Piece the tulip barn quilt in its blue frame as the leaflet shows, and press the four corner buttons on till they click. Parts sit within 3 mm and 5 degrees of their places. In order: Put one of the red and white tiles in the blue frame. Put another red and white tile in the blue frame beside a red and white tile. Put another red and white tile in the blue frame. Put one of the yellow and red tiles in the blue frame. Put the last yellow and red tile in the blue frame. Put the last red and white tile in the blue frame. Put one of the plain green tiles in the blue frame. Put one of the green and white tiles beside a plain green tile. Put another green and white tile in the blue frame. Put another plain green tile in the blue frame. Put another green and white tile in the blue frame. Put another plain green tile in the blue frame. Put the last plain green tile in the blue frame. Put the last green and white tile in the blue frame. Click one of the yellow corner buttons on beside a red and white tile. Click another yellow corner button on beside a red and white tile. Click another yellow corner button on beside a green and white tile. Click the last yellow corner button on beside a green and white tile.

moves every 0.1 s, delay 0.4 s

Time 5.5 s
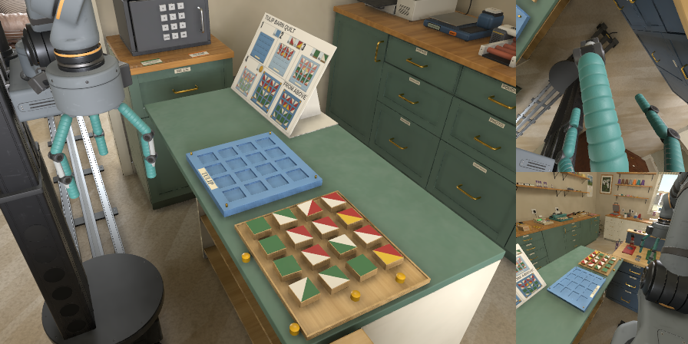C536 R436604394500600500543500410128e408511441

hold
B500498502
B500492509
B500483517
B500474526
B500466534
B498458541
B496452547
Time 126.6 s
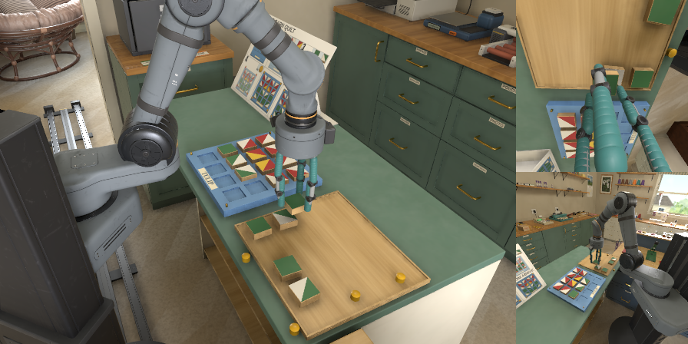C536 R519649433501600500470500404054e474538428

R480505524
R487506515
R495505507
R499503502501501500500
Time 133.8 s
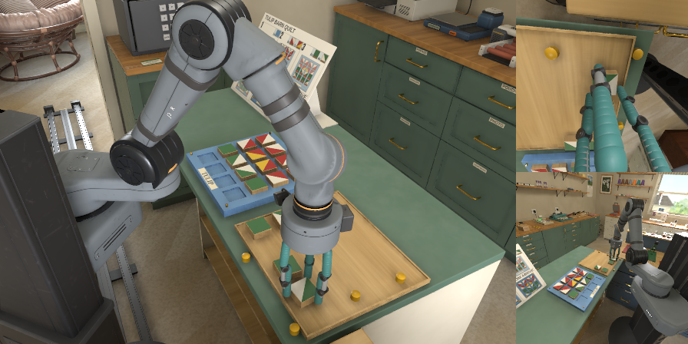C536 R521659378500600500472500404054e485543394

R488490524
R483492535
R479495542
R477497545e479491525
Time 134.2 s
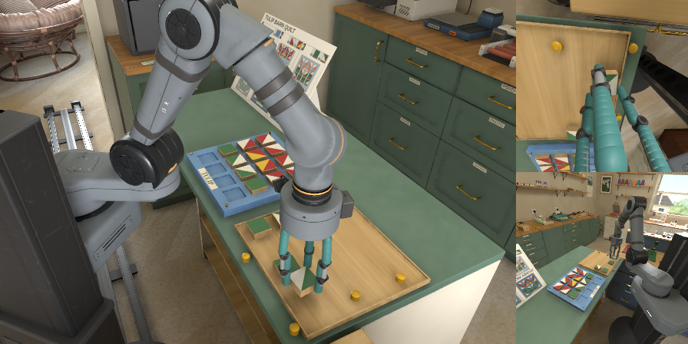C536 R521652380500600500472500404054e480540396

R477499546500501501500
R477500546
R477500546
R477500546
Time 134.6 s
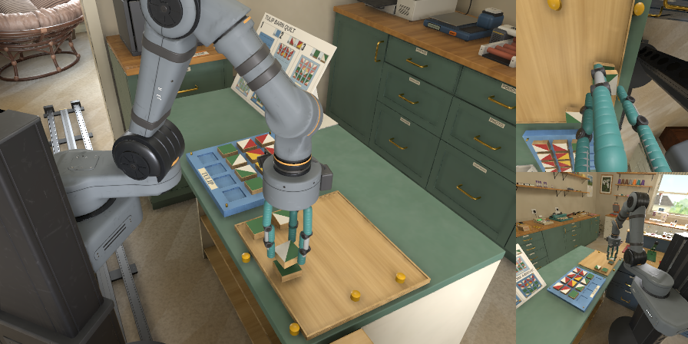C536 R513649396501600500471500404054e472536406

R477500546
R477500546
R477500546
R477500547501501500500
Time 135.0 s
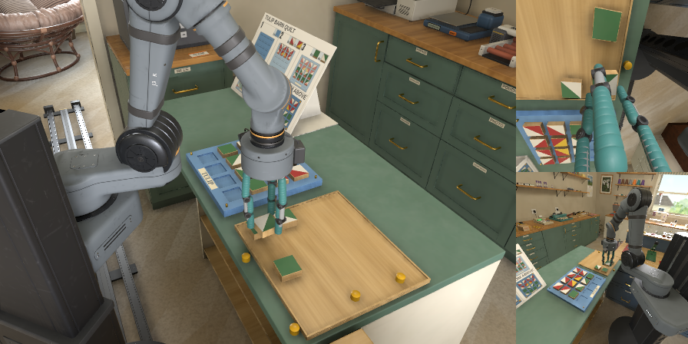C536 R503649416500600499471499404054e463534418

R477500547
R477500546
R477500546501500501500
R477500546
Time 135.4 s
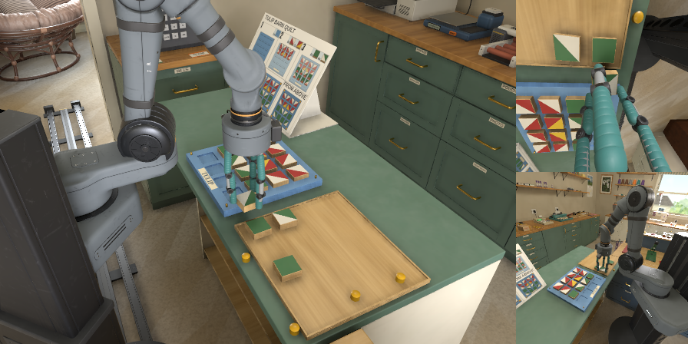C536 R493649436500600499470499404054e454533429

R477500546
R476500546
R476500546
R477501545501501500500
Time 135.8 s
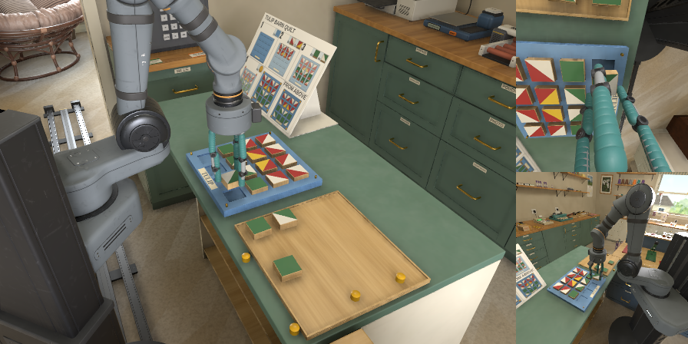C536 R483649456500600499470499405054e446532439

R479502543
R481503539
R486505528
R492506516
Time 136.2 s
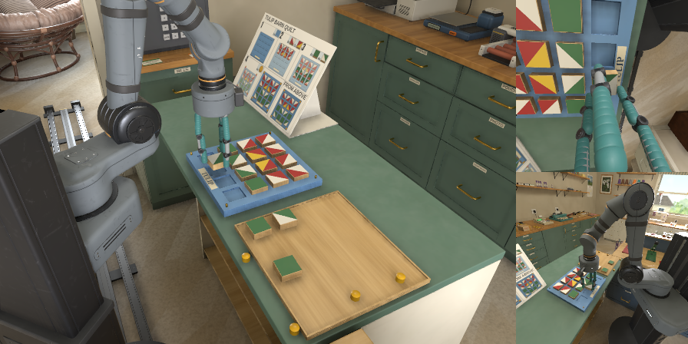C536 R472649477500600499469499405054e442533450

R497505507
R500503502
hold
hold
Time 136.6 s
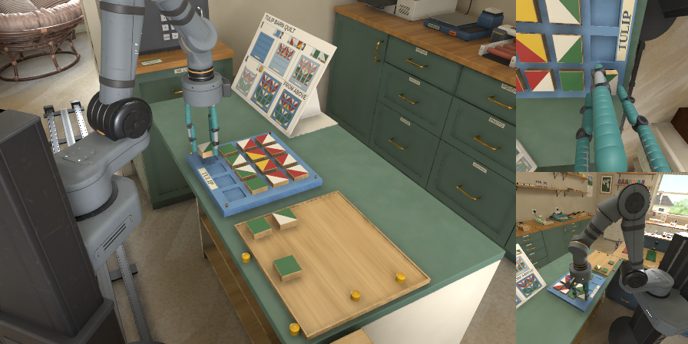C536 R465651491500600499469499405054e439535460

hold
R501506499500502500500
R501511499500504500500
R501510500500503500500
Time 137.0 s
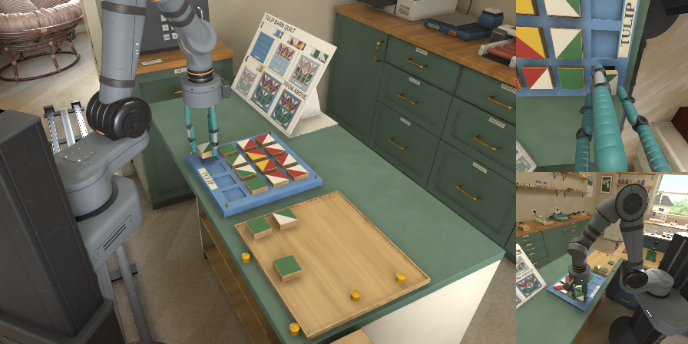C536 R465652493500600500469500405054e439535462

R500506501
R500503500
R500502500
R500502500
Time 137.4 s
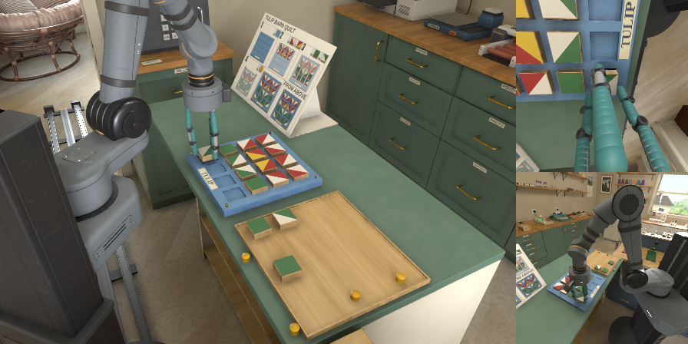C536 R465655492500600500465500406054e441536464

hold
hold
R500500500
hold
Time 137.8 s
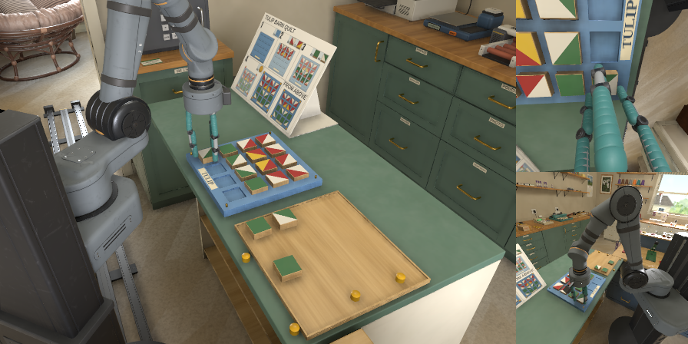C536 R465657492500600500465500406054e442536465

hold
R500501500
R500502500
R500502500
R500501500500500500510
R500501500500500500507
hold
R500500500
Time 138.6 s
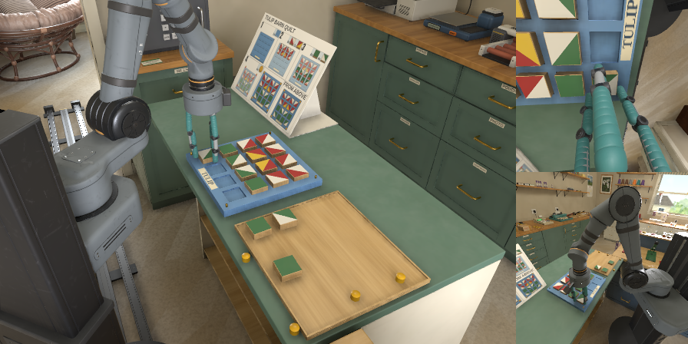C536 R465657492500600500465500406054e442537466

R500498500
R500489500
R501480499
R503482494
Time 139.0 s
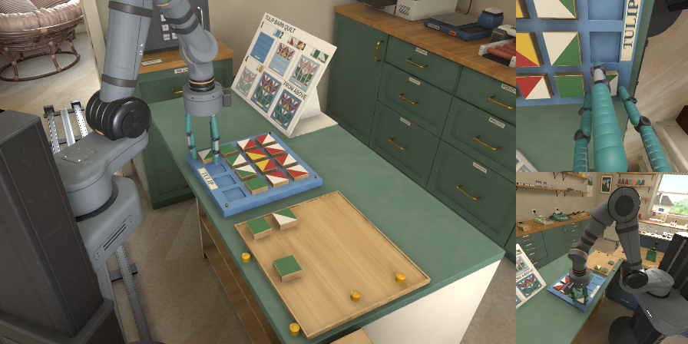C536 R465658492500600500465500406061e442537466

R506490486
R513494474
R519495464499501501500
R522497456
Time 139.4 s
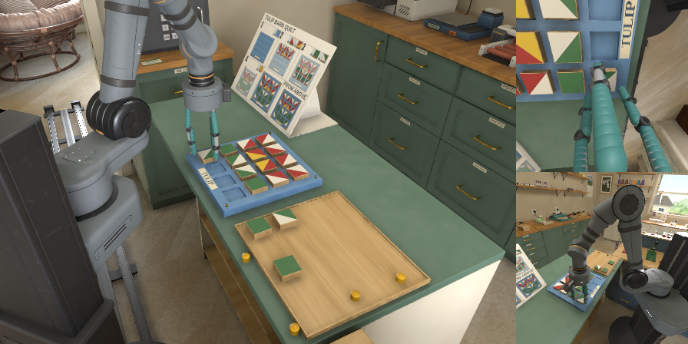C536 R465653492500600500465500406061e440535462

R524499452500501500500
R525499451
R525500451499501500500
R525500451
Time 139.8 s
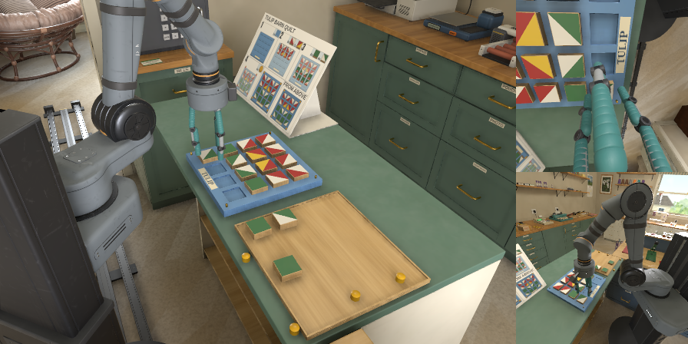C536 R469650484500600500465500406061e440534454

R525500451
R524500451
R524500451499501499500
R525500451
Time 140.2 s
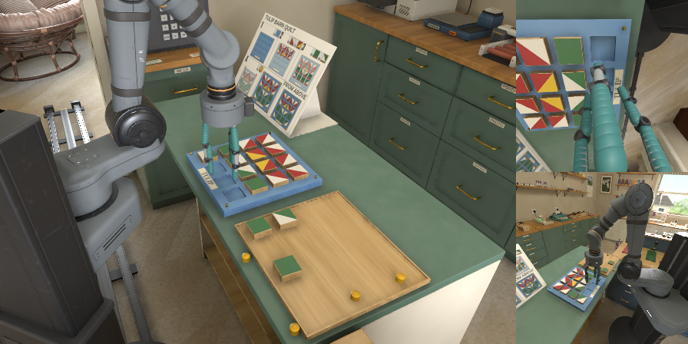C536 R480649463500600501464501407061e445533442

R525500451499501500500
R524500451
R524500451
R525501451499501499500
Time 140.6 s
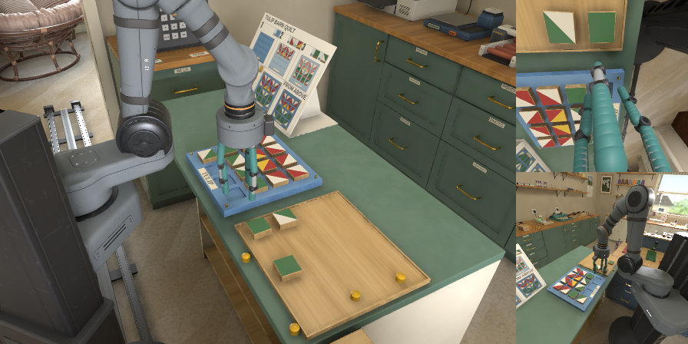C536 R491649439500600501463501407061e452533432

R524502452
R523504455
R520506460
R515508471
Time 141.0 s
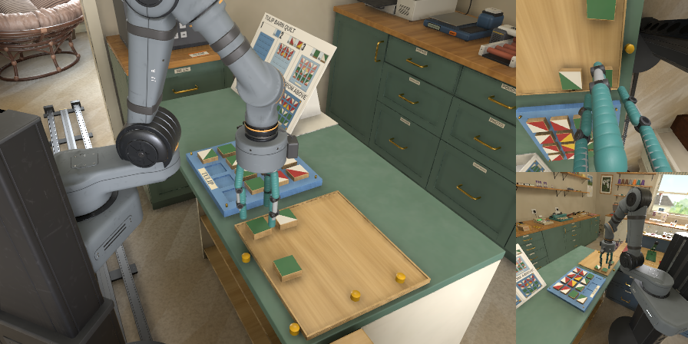C536 R502649417499600501462500407061e462534421

R509510482499501499500
R504508492
R501504499
hold
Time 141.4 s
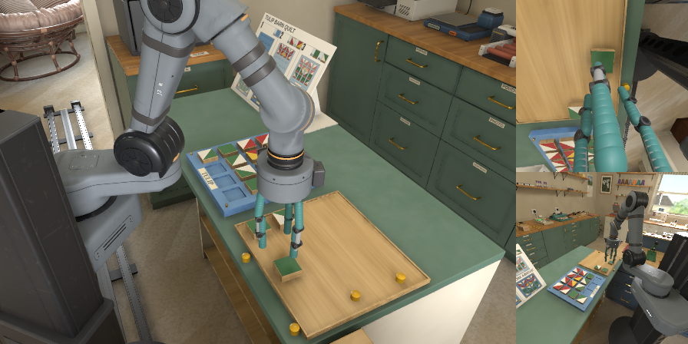C536 R512651398499600501461500408061e472536409

R500501501500500500500
hold
R500500500
hold
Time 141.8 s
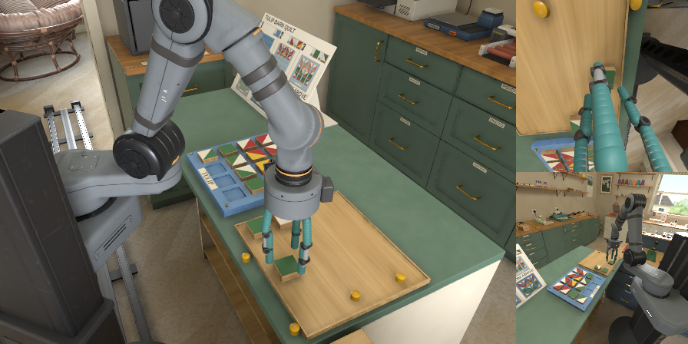C536 R515654393500600500461500408061e476538405

hold
hold
hold
R500504500
R500508500500499500500
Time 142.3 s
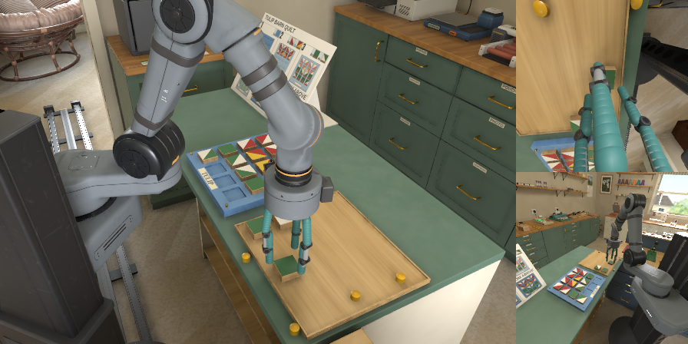C536 R514654393500600500461500408061e476538405

R500511500
R500511500
R500508500
hold
R500501500
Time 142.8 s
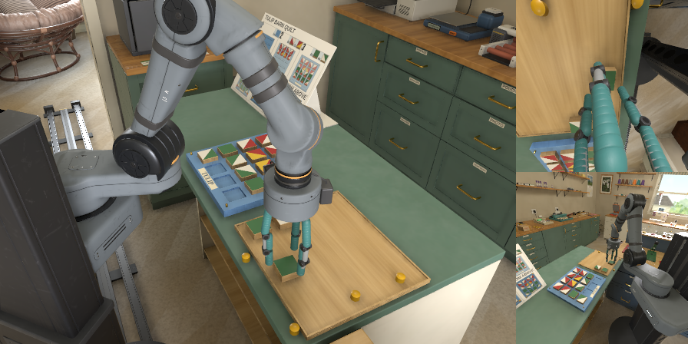C536 R514656393500600500461500408061e477539405

R500500500500500500483
hold
hold
hold
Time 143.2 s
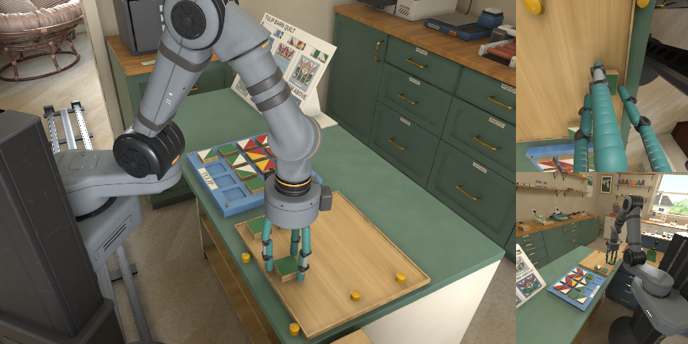C536 R514659393500600500461500408061e480540404

hold
hold
R500498500
R500489500
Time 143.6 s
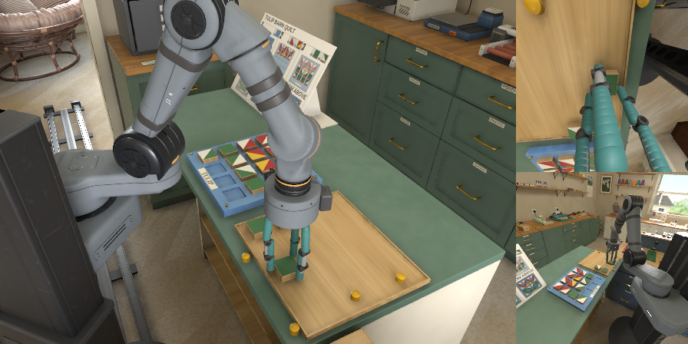C536 R514659393500600500461500408055e480540404

R500480501
R497480505
R493485512
R488489525
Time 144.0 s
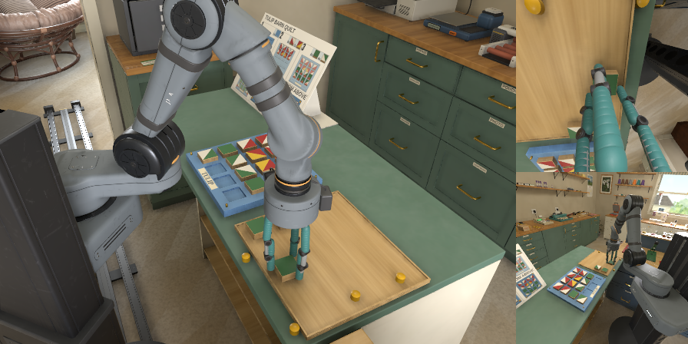C536 R514659393500600500461500408054e480540404

R483492536500499500500
R479495544
R477497547500499501500
R476499547501498501500e479496522
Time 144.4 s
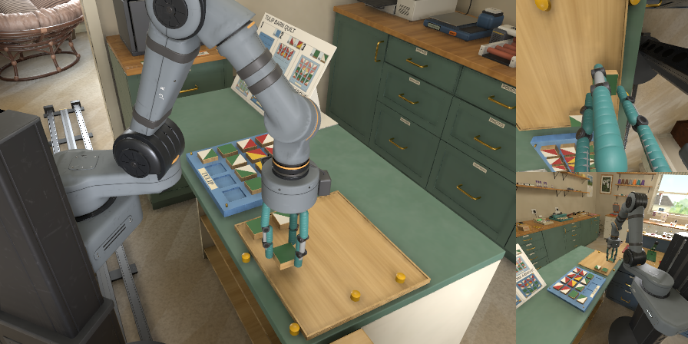C536 R513651395500600500461500408054e473537408

R476500547e480497520
R477500546501499501500e481498521
R476500547500499501500
R476500548
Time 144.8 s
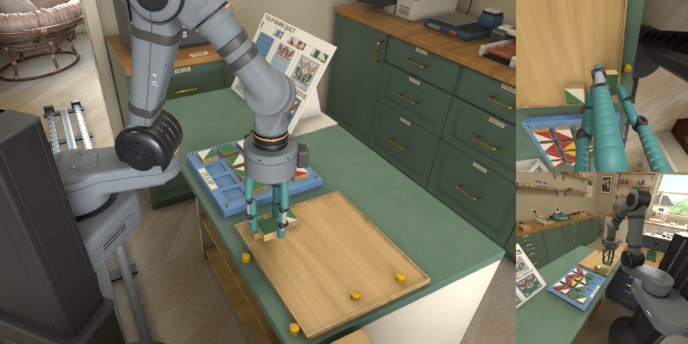C536 R504649413501600499463499407054e463534420

R476500548501498500500
R477500547
R477500547
R476501547501499501500
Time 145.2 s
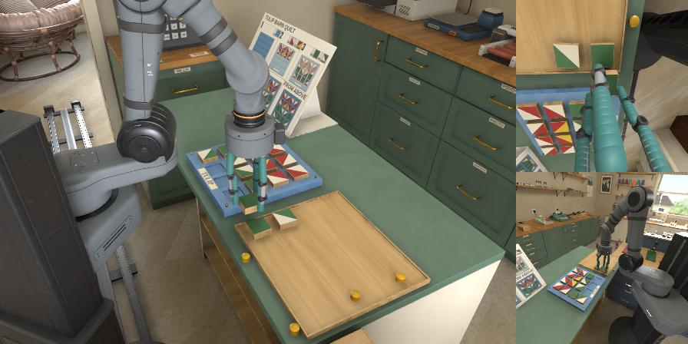C536 R494649434500600499464499407054e454533430

R476501547501498501500
R478502544501498500500
R481503539
R486505528501499500500
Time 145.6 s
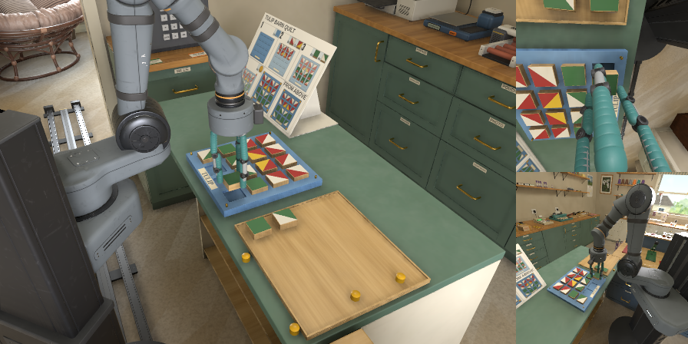C536 R484649455500600499466499406054e446533440

R491506517
R497505508
R500503502
hold
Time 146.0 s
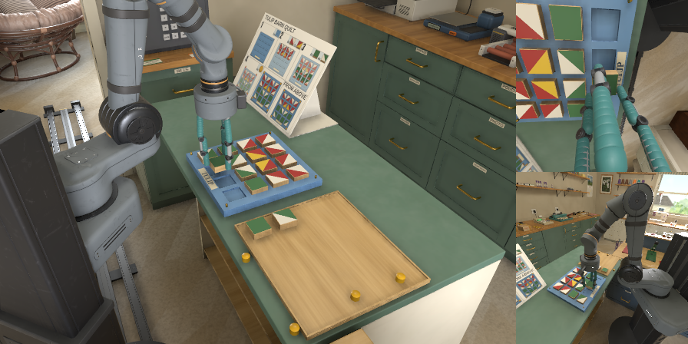C536 R474650474500600499468499405054e442533450

R500501499
hold
R500500500
hold
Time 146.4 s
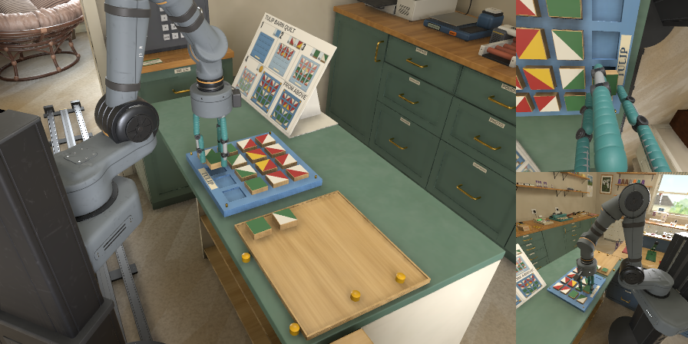C536 R472652479500600500469500405054e443534454

hold
R499506500500501500500
R499511500500503500500
R500510500
R500505500
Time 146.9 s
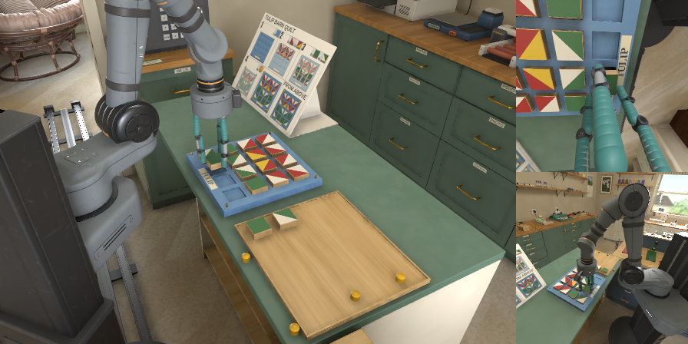C536 R472652479500600500469500405054e443534454

R500503500
R500503500
hold
R500501500
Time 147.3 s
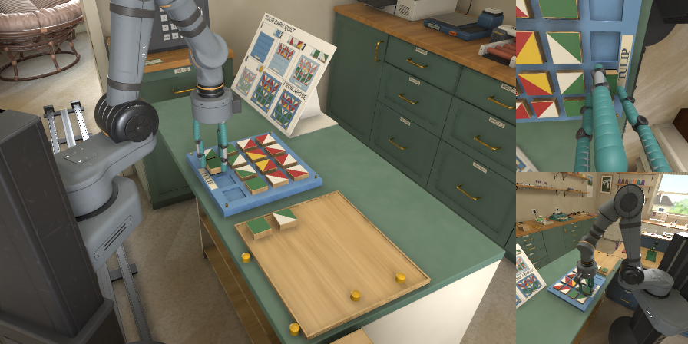C536 R472656479500600500466500406054e445535456

hold
hold
hold
R500501500
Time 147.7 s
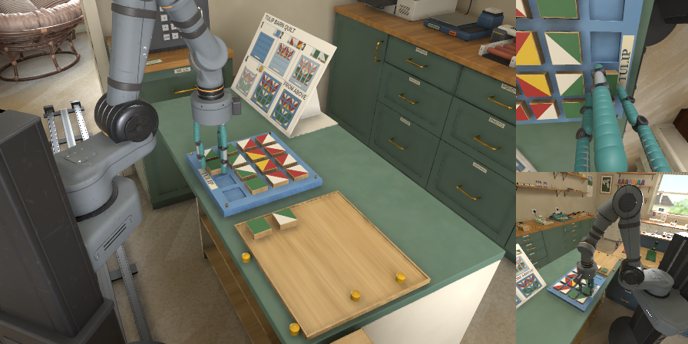C536 R472657479500600500466500406054e446535457

R500502500
hold
R500501500500500500510
R500501500500500500507
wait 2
R500498500
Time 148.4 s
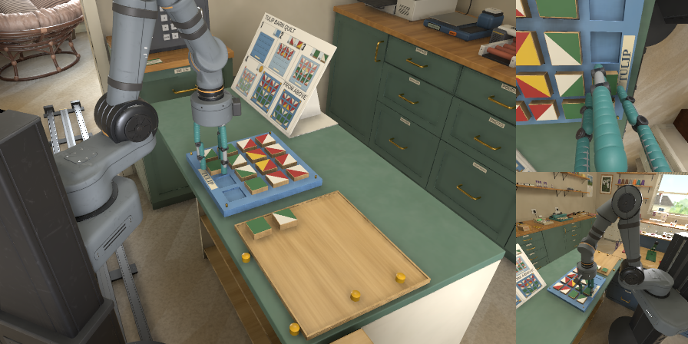C536 R472657479500600500466500406054e446535457

R500489500
R500480499
R503482494
R507489487
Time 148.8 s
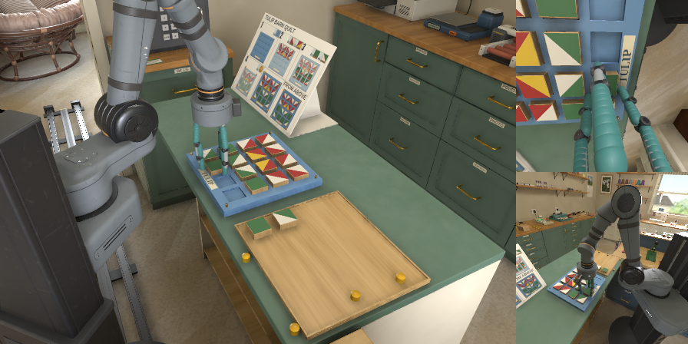C536 R472658479500600500466500406061e447535458

R514494475
R519496463
R522497455500499500500
R524498452
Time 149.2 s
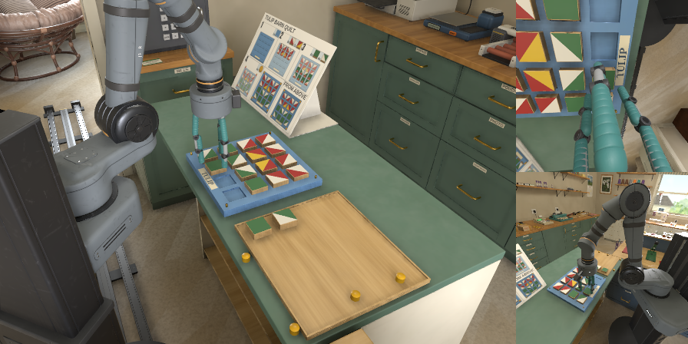C536 R472651478500600500466500406061e442534453

R525499452
R525500451
R525501451499499500500
R525502452
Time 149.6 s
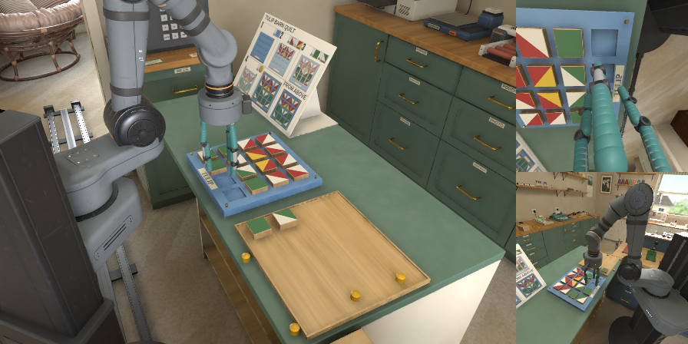C536 R479649463500600501467501406061e444533443

R523504455
R521506460
R515509471
R509511482
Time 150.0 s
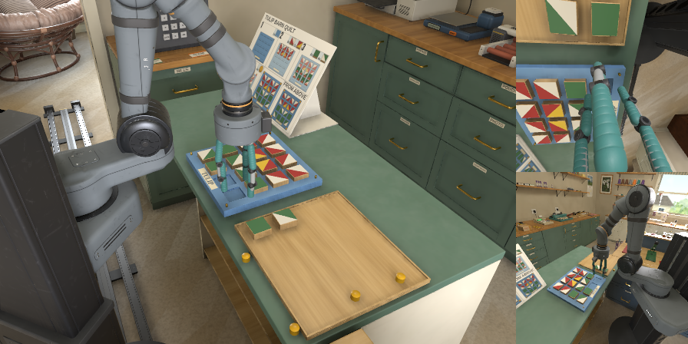C536 R490649442500600501468501405061e451533433

R504508492
R501504498
hold
R500501501
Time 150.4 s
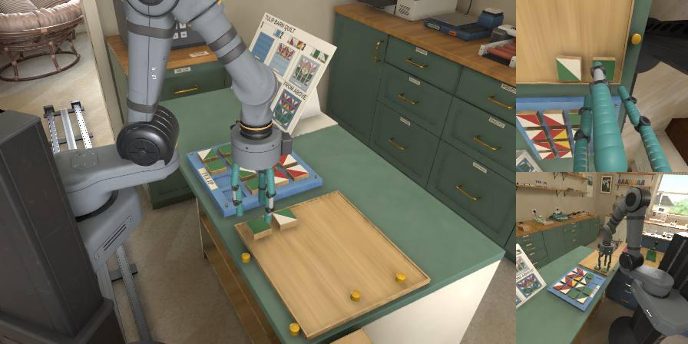C536 R499652425500600501468501405061e461534424

hold
R500500500
hold
hold
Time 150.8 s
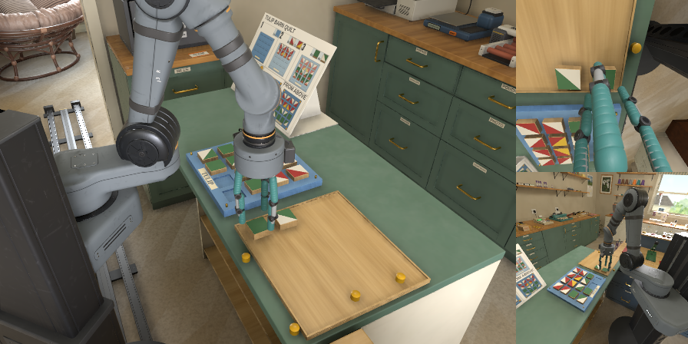C536 R500654422500600500468500405061e464534423

R500504500500499500500
R500508499
R500511499
R499511500
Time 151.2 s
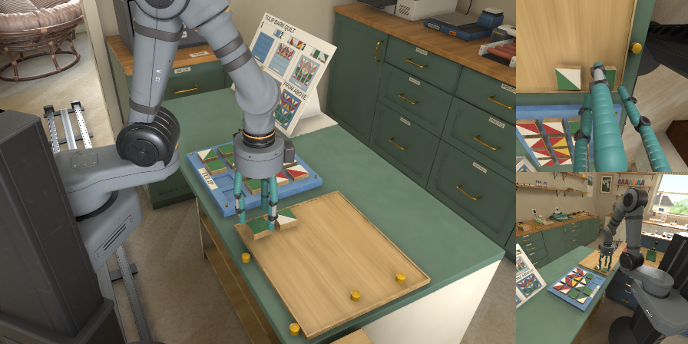C536 R500654422500600500468500405061e464534424

R499508500
R500504500
hold
hold
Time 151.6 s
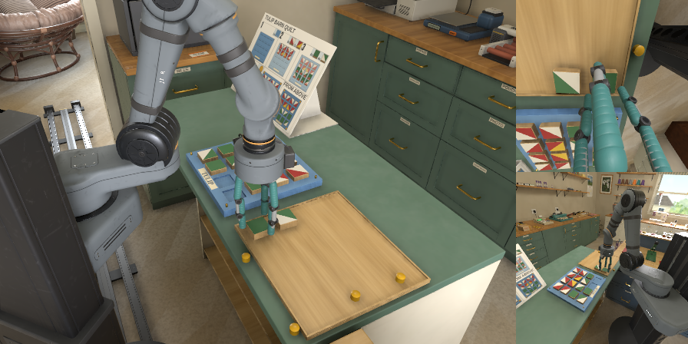C536 R500658422500600500469500405061e467535423

R500500500500500500484
hold
hold
hold
hold
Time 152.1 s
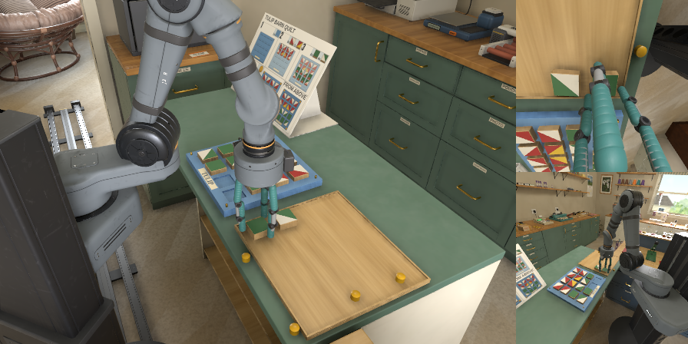C536 R500660422500600500469500405061e469536423

hold
R500498500
R500488500
R500479501
